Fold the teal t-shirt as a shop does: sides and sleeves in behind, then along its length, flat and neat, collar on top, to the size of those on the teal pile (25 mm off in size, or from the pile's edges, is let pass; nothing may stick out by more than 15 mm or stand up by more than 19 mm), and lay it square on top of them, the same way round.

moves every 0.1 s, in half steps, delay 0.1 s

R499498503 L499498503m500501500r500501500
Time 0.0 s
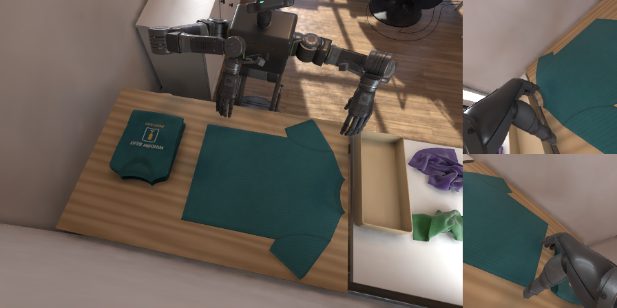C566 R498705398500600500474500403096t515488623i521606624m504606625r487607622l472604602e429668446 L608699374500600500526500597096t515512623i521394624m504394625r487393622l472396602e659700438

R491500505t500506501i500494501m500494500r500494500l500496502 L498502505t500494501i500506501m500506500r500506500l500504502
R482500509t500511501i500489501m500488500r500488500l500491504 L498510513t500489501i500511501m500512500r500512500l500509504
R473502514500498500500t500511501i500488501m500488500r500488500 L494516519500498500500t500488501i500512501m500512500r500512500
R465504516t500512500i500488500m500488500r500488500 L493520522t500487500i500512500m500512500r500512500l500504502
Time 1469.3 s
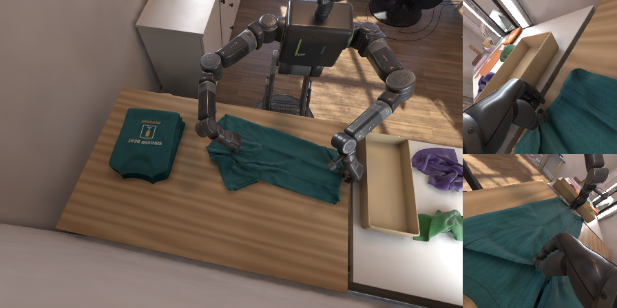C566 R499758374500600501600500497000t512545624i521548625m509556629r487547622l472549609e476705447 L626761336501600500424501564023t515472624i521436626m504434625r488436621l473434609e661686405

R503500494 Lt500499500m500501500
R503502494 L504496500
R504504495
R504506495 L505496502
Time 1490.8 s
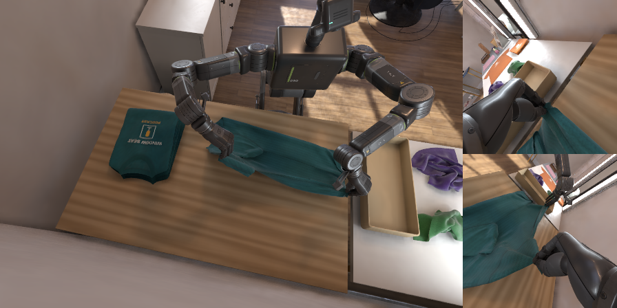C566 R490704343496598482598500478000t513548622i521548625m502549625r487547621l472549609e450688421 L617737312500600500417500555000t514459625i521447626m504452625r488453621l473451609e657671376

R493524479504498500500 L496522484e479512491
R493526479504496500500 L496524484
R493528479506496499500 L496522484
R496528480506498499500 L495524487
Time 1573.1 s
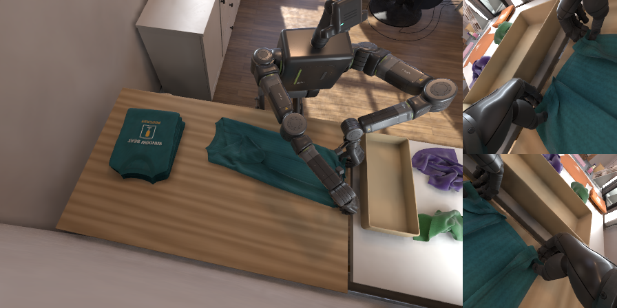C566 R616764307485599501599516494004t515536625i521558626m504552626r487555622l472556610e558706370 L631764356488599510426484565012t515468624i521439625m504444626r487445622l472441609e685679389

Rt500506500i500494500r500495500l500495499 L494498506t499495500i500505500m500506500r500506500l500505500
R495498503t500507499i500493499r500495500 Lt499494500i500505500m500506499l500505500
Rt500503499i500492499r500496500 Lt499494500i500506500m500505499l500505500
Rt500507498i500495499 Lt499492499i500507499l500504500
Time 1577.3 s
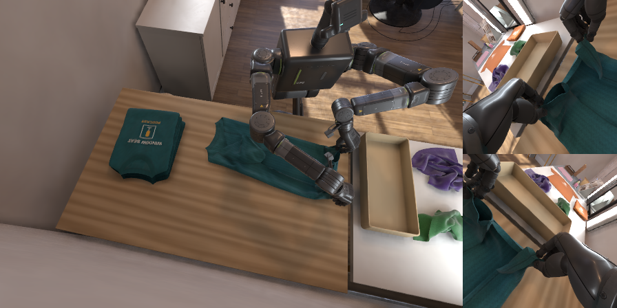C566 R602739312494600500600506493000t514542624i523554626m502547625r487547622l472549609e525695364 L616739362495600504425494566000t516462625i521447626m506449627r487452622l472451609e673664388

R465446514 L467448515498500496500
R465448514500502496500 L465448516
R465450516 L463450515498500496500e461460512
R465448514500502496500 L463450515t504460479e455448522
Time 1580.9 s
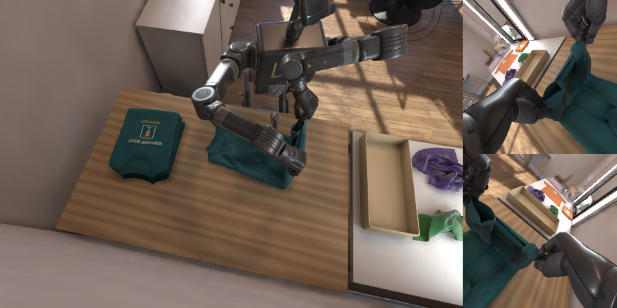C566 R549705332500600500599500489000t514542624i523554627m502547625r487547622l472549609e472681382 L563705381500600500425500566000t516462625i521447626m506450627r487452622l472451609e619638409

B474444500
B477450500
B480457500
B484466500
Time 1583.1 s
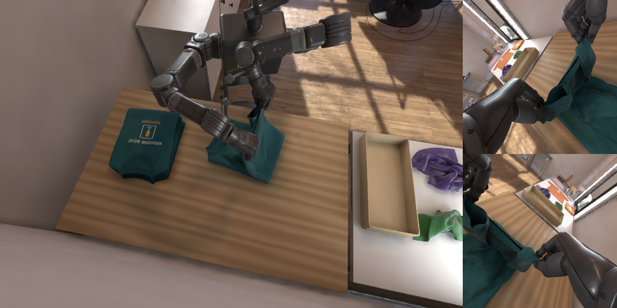C566 R513705345500600500599500489000t514542624i523554627m502547625r487547622l472549609e436681395 L527705395500600500425500566000t516462625i521447626m506450627r487452622l472451609e583638423

R522496499500498500500 L520498499500498500500 B498493496
R524496499 L522498499 B497491495
R532498497500498500500 L529498498500498500500 B497490495
R538498496 L535498497500496500500 B496488494
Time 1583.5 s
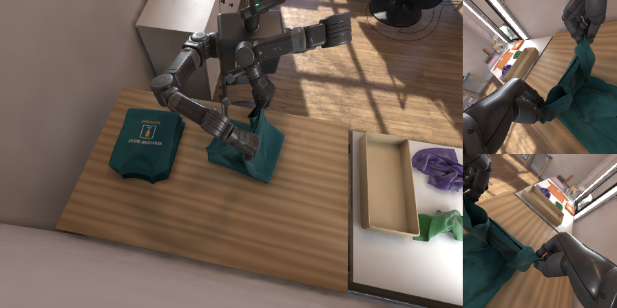C566 R513705345500600500599500488000t514542624i523554627m502547625r487547622l472549609e436681396 L527705395500600500425500566000t516462625i521447626m506450627r487452622l472451609e583639423

R543496495498496501500 L538498496 B495487493
R545498494 L541498496499498498500 B495486493
R546496496499496498500 L539496497499496498500 B495486493
R545498494 L539498497500496500500 B495485492
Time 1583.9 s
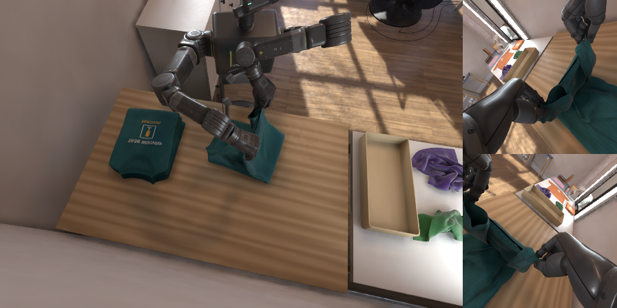C566 R513705345500600500599500489000t514542624i523554627m502547625r487547622l472549609e437680396 L528705395501600500425501566000t516462625i521447626m506450627r487452622l472451609e584639424

R545500494500498500500e543490495 L540498495 B495485492
R543498495e546490494 L538498496500498500500 B495486493
R540496495498498501500e546496494 L535498497500496500500 B496487493
R537498496500496500500e543502495 L531498499 B496489494
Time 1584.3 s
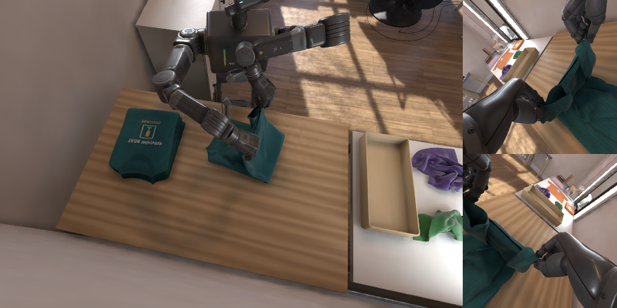C566 R513705345500600500599500488000t514542624i523554627m502547625r487547622l472549609e438679398 L527705395500600500425500566000t516462625i521447626m506450627r487452622l472451609e584641426

R530498498e535496497 L528498497 B497490495
R524498499 L523498497499498498500 B497492496
R520498499 L516498501 B498494497
R512498501 L510498502 B498496498
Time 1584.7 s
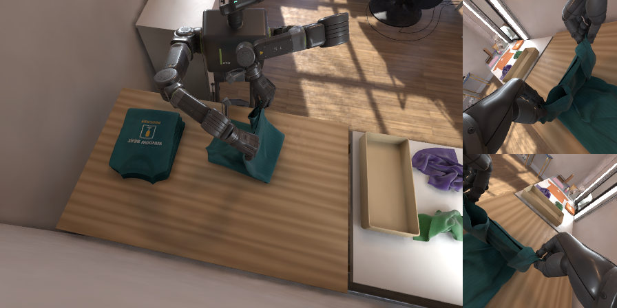C566 R513705345500600500599500488000t514542624i523554627m502547625r487547622l472549609e440678400 L527705395501600500425501566000t516462625i521447626m506450627r487452622l472451609e583642427

hold
hold
R501498502500498500500
hold
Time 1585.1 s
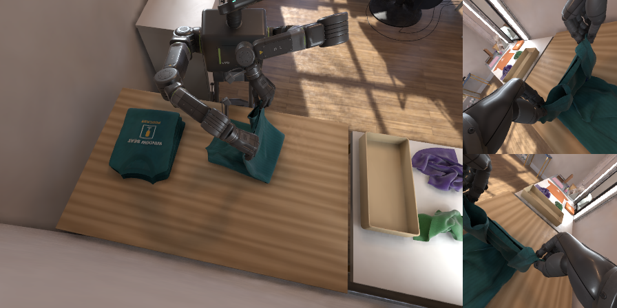C566 R513705345500600500599500488000t514542624i523554627m502547625r487547622l472549609e440678400 L527705395501600500425501566000t516462625i521447626m506450627r487452622l472451609e583642427

hold
R497496504
hold
hold
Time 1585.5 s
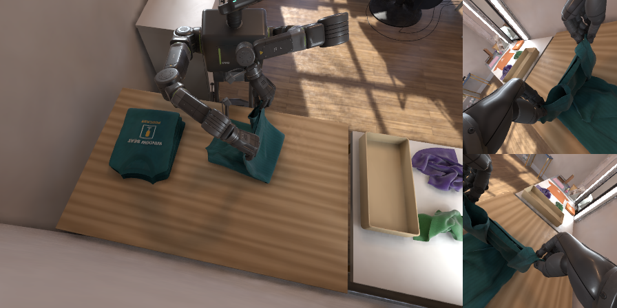C566 R513705345500600500599500489000t514542624i523554627m502547625r487547622l472549609e440678400 L527705395501600500425501566000t516462625i521447626m506450627r487452622l472451609e583642427

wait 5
R491508505 L491508505e488490504
R484518508 L483518507e474482507
R476524510 L476524510e470488498
R472528510 L472528510e468500487
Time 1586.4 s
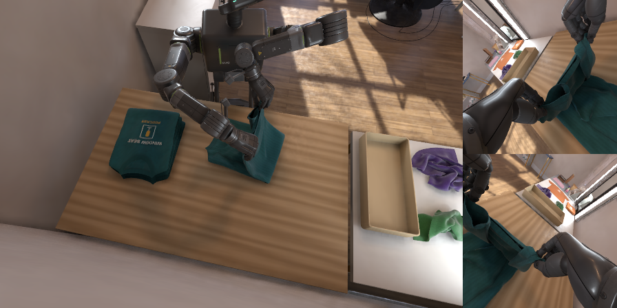C566 R512707346500600500599500489000t514542624i523554627m502547625r487547622l472549609e438680400 L526707395501600500425501566000t516462625i521447626m506450627r487452622l472451609e581640428

R470532511 L470534511e467506481
R468538512 L468538512e464508478
R466538513 L466540513
R465542514 L465542516
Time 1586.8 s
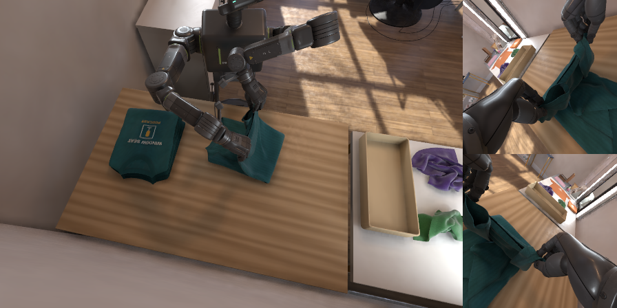C566 R505714348500600500599500489000t514542624i523554627m502547625r487547622l472549609e428684400 L520714397501600500425501566000t516462625i521447626m506450627r487452622l472451609e573641425

R465544514 L465544516
R465544514 L465544514
R465544514 L465544514e457526471
R467544515 L466544513e457530471
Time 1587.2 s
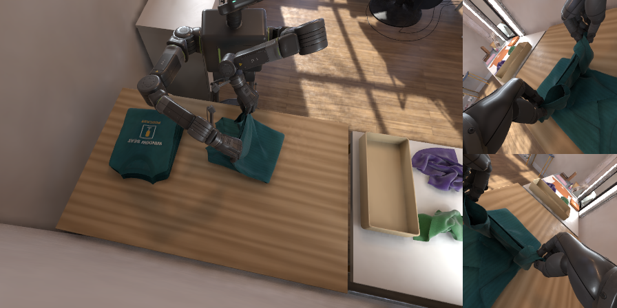C566 R498724350500600500599500489000t514542624i523554627m502547625r487547622l472549609e419690402 L512724400501600500425501566000t516462625i521447626m506450627r487452622l472451609e563643420

R469544514499498498500 L469544514
R471542513 L471542513497500499500
R474536511501500497500 L473536512
R478530509501500497500e473516512 L477532512497500499500e465530480
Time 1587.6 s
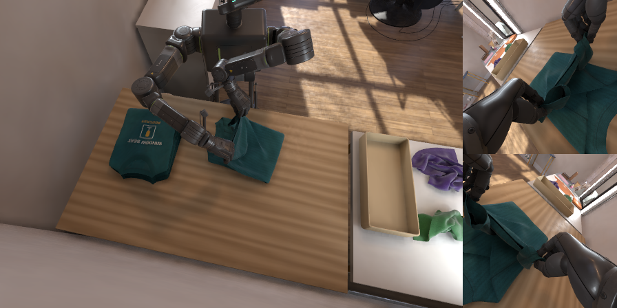C566 R490735353501600500599499490000t514542624i523554627m502547625r487547622l472549609e409698406 L504735403502600499425502566000t516462625i521447626m506450627r487452622l472451609e551650414

R482526509499500498500 L482528509499500498500e475544475
R486522507499500498500 L486524507499500498500e484544474
R491512505 L494512506e492530484
R497502504
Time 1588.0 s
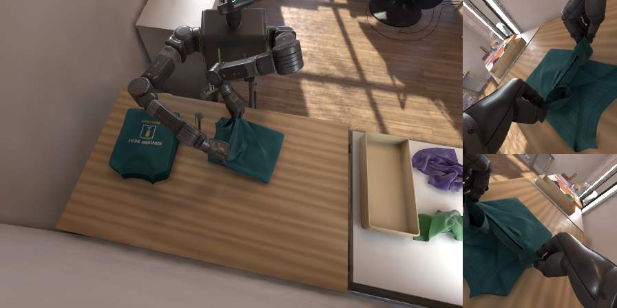C566 R486740354503600500599497489000t514542624i523554627m502547625r487547622l472549609e406699407 L500741404503600498425503566000t516462625i521447626m506450627r487452622l472451609e547657410

hold
hold
R503498501
hold
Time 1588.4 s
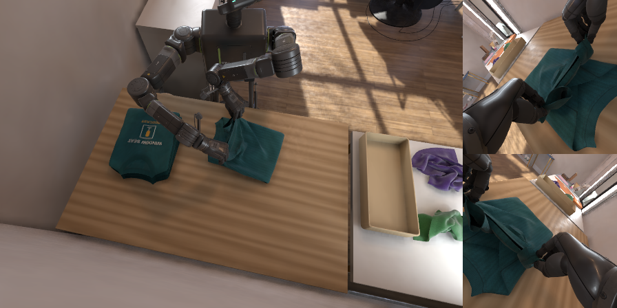C566 R486741355503600500599497489000t514542624i523554627m502547625r487547622l472549609e405700408 L500741405503600498425504566000t516462625i521447626m506450627r487452622l472451609e547658410

hold
L501498502
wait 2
R496498505 L497498504e497512495
R490500507 L492500506499500498500e491518491
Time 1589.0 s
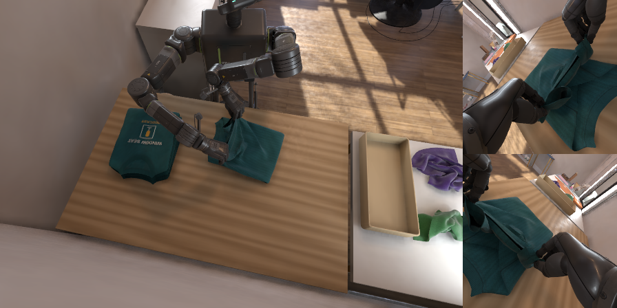C566 R486741355503600500599497490000t514542624i523554627m502547625r487547622l472549609e405700408 L500741405503600498425503566000t516462625i521447626m506450627r487452622l472451609e547658410

R486502507499500498500 L487502509e486520491
R486502507 L484502508e486522491
R484504508 L484504508497500499500e485526490
R484504508 L485506510e480524492
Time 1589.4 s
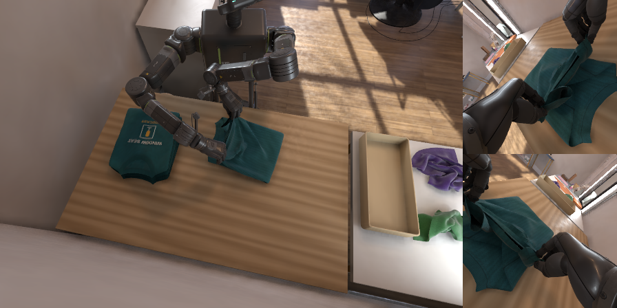C566 R483742356504600500599496490000t514542624i523554627m502547625r487547622l472549609e402701409 L497742406504600498425504566000t516462625i521447626m506450627r487452622l472451609e544662408

R484508508501500497500 L485508510e483522493
R487508509 L487510509e483526493
R486510507501500497500 L487512509499500498500e480530492
R488510507498500496500 L489512508496500497500e480530492
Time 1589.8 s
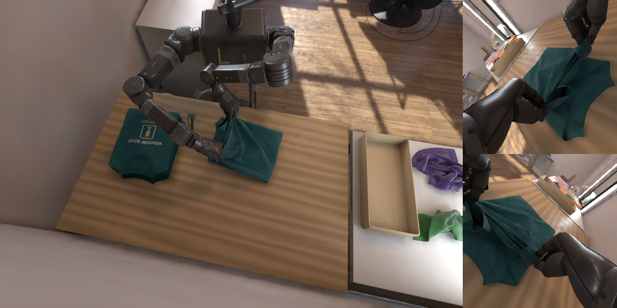C566 R479744357505600500599495490000t514542624i523554627m502547625r487547622l472549609e399702412 L494744407504600497425506566000t516462625i521447626m506449627r487452622l472451609e541667406

R490514507 L490514507e484528495
R491514505499500498500 L492514506497500499500e486530494
R495512503501500497500 L494512506499500498500e492528493
R497508504 L496510505499500498500e494524494
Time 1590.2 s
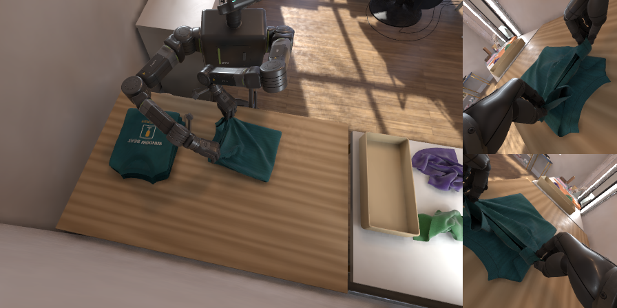C566 R477747358507600499599493490000t514542624i523554627m502547625r487547622l472549609e396704414 L491747408506600495425508566000t516462625i521447626m506449627r487452622l472451609e537674405

R499504503 Le494518497
hold
Lm500514492
L503496501
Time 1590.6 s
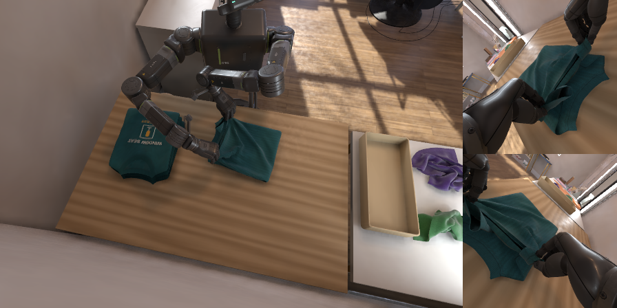C566 R476749358508600500599492490000t514542624i523554627m502547625r487547622l472549609e395706414 L490749409507600495425509566000t516462625i521447626m506449627r487452622l472451609e536678404

hold
Li498522489
Lt504461479
Li498523489
hold
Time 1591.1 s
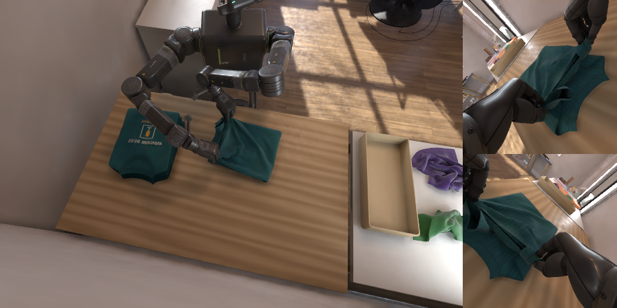C566 R476749358508600500599492489000t514542624i523554627m502547625r487547622l472549609e395706414 L490749409507600495425509566000t516460625i521446626m502453626r487453622l472451609e536677404

hold
R502498504
R497502504 L501502502
R493506504 L501508502e500520496
R491508505 L499512503e501532493
R491510505 L501512502e499534494
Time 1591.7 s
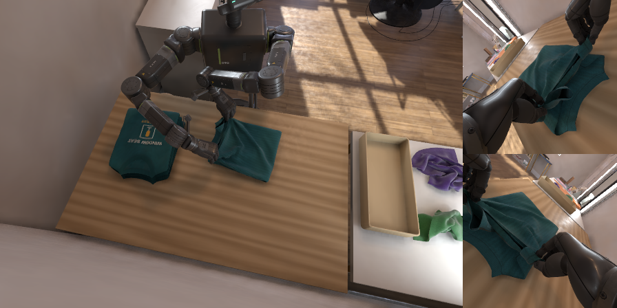C566 R475750359508600500599492490000t514542624i523554627m502547625r487547622l472549609e395706415 L490750409507600495425509566000t516460625i521446626m502453626r487453622l472451609e536679404

R494514506 L501516502e497532495
R497514504499500498500 L501516502e500528496
R499516503 L501516502e496526497
R502516504 L504516503497500499500e499518498
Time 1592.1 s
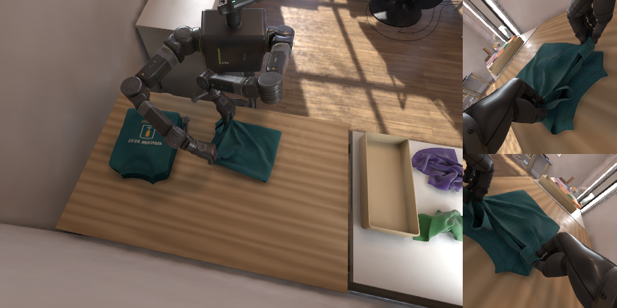C566 R474753359509600499599491489000t514542624i523554627m502547625r487547622l472549609e394707416 L490754409507600495425509566000t516460625i521446626m502453626r487453622l472451609e536686402

R502518504 L504516503e497514499
R501514502499500498500 L504514503e496510500
R502516504 L504514503499500498500e499512498
R501508502 L503508501e497508499
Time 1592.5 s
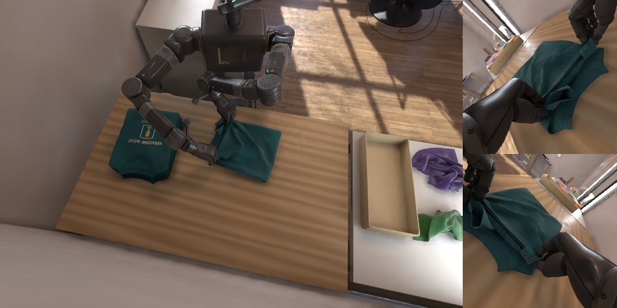C566 R473758359510600499599490489000t514542624i523554627m502547625r487547622l472549609e393710416 L490758409508599494425510566000t516460625i521446626m502453626r487453622l472451609e536689402

L503502501
hold
R503496501
hold
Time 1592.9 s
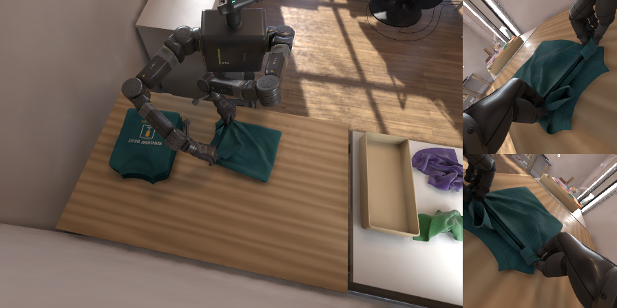C566 R474758359510599499599490490000t514542624i523554627m502547625r487547622l472549609e393710417 L491758409509599493425511566000t516460625i521446626m502453626r487453622l472451609e535690402

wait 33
R499498503t505532483i496480491m503492495r500502500l500501501 L499500503501502502500t504464482i498521491m503509495r500499500l500499500
R497498504499500503500t503515492i497492495m501502498r500508501l498508501 L497500504t502482491i500508496m501499498r499493500l497492501e504510498
R495498503500500504500t500492499i498511500m500519502r499518501l499517501 L496498505502504504500t499505498i500492499m500487500r500484500l499484501e504512498
R495498503t499481501i497514499m498520500r500520500l500518500 L496498505504504503500t498516500i499485500m500477502r500482500l500483500e504508498
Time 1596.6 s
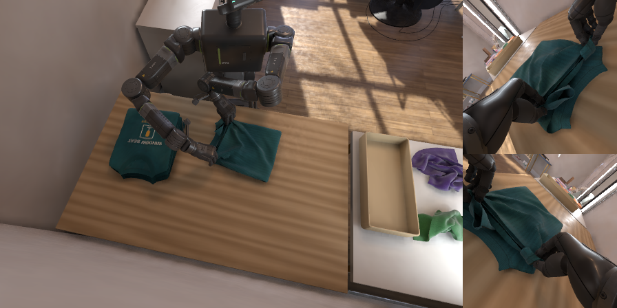C566 R473759359509600499599491490000t516543624i524555627m506549626r487549622l471551610e393710417 L490759409508599494426510566000t517460625i523446626m504451626r487451622l472449609e536691402

R493498504500500504500t500478502i498514499m500518500r500515500 L494498506504504503500t498519500i498484499m501480500r501488500
R493496504500500504500t500486501i499508499r501507499l501508499 L494498506502504504500t499513501i499490500m501489499r500491500l501493499
R493498504500500504500t500496500i500502500m500502500l501504499 L495500507502504504500t500504500i500497500m500498499l501495500
R493500504 L495500507m500501500r500497500e502514499
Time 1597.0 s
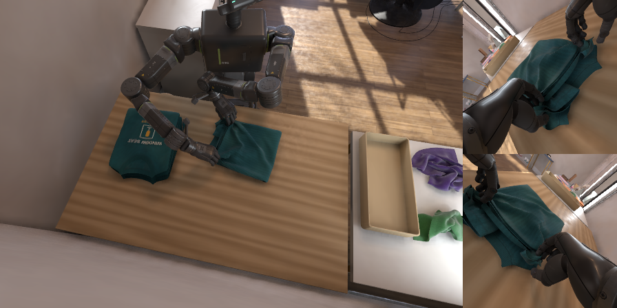C566 R471758360506600499599494489031t515524624i521570625m504570625r488569622l472570609e392709417 L488759410505600496428507569032t515477624i521430625m504430625r487432622l472431609e536692402

R493500504500500504500m500499500l501501500 L494500506502502504500t500499500i500501500l500498500e502516499
R491500505501500506500 L492500506505504504500e502512499
R491500505 L492500506505504504500
R490498503500500504500 L492498506502504504500
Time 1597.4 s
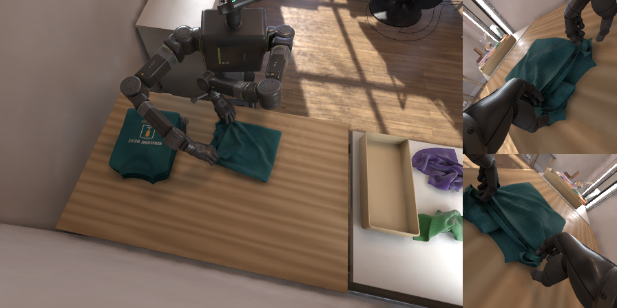C566 R469759360503600500599497490030t515524624i521569626m504569625r488570621l473572609e392709417 L487759411503600498429504571031t515476624i521431626m504431625r487430622l473428609e536694401

R491498505500500504500 L490500507502504504500
R491498505500500504500 L490500507
R488498504 L491498505501502502500
R488498504 L491498505
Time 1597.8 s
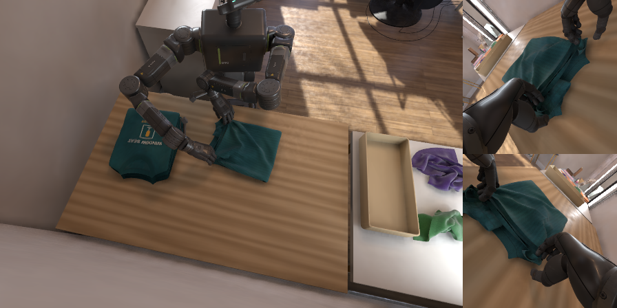C566 R467759361500600500599500490030t515524624i521569626m504569625r488570621l473572609e391708418 L484759412501600500431501572030t515476624i521431626m504431625r487430622l472428609e536695402

R489498506 L491498505
R491498505 L491498505500502500500
R494496506 L491498505
R496496505 L493498504
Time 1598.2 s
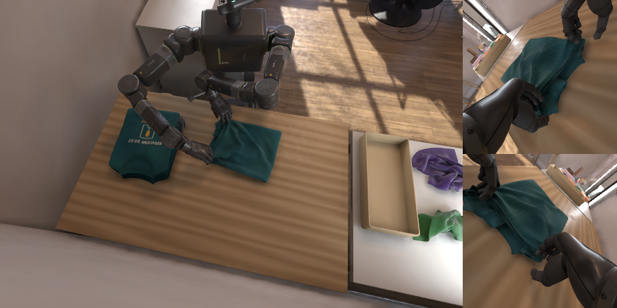C566 R464759361500600500599500490030t515524624i521569626m504569625r488570621l473572609e390708419 L482759413501600500432500573030t515476624i521431626m504431625r487430622l472428609e534695402

R497492504 L497492504
R499488503 L499488503
R501482502 L499482503
R501478502 L499478503
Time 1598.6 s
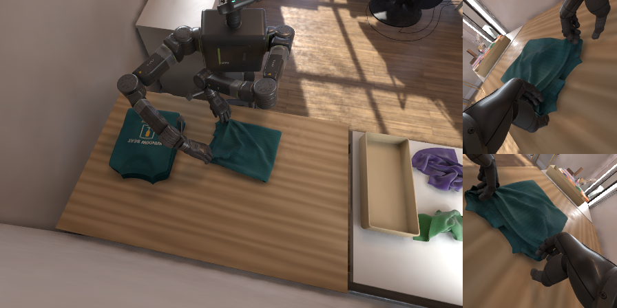C566 R463758362500600500599500490030t515524624i521569626m504569625r488570621l473572609e389708420 L481758413501600500432500574030t515476624i521431626m504431625r487430622l472428609e533695402

R501472502 L499472503
R501472502 L501472502e501474502
R501480502 L501482502
hold
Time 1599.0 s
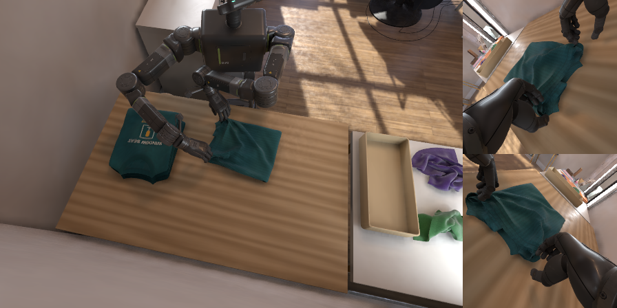C566 R463753362500600500599500490030t515524624i521569626m504569625r488570621l473572609e389705420 L480753413501600500432501573030t515476624i521431626m504431625r487430622l472428609e532690403

hold
R503498501
hold
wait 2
R497482506500506500500t500495500i500505500m500506500r500506500l500505500
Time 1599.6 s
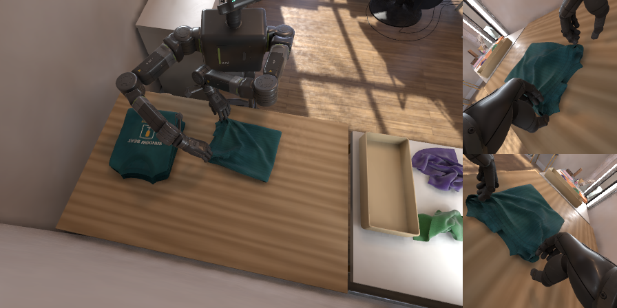C566 R463752362500600500599500490030t515524624i521569626m504569625r488570621l473572609e389705420 L480753413501600500432500573030t515476624i521431626m504431625r487430622l472428609e532690403

R489466510500510500500t500489500i500511500m500511500r500511500l500511500
R487454514500512500500t500488500i500512500m500511500r500512500l500509500e480474517
R485452515500514500500t500492500m500507500l500506500
R483450516500514500500i500503500r500503500l500503500
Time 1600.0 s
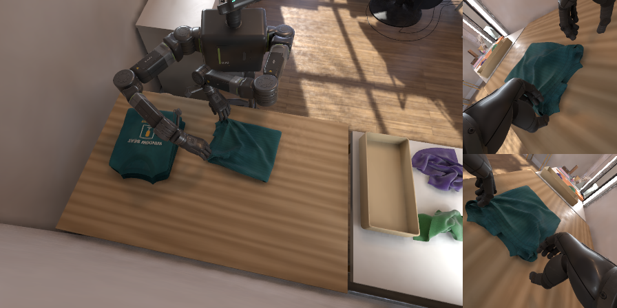C566 R460745364500600500598500482051t515514624i521580626m504580625r488581621l473582609e385701423 L480753413501600500432500574030t515476624i521431626m504431625r487430622l472428609e532690403

R482450517501516502500
R479452520501516502500
R477458521500518500500
R473470521500520500500
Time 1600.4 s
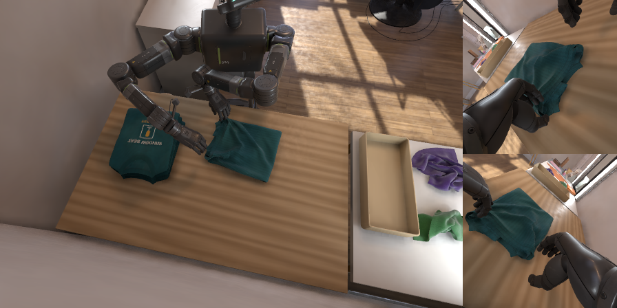C566 R456737367500600500596500472055t515512624i521582626m504581625r488582621l472584609e381698427 L480753413501600500432500574030t515476624i521431626m504431625r487430622l472428609e532690403

R472478524500522500500
R468484526500526500500
R465486528500530500500
R461488530500532500500
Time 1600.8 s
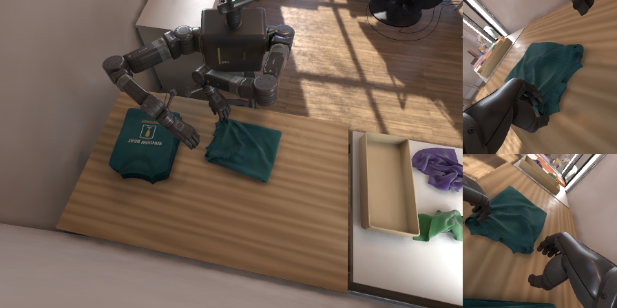C566 R449732372500600500589500454055t515512624i521582626m504581625r488582621l472584609e373695438 L480753413501600500432500573030t515476624i521431626m504431625r487430622l472428609e532690403

R458488531500532500500
R454488533500534500500
R453490536500534500500
R452492537501534502500
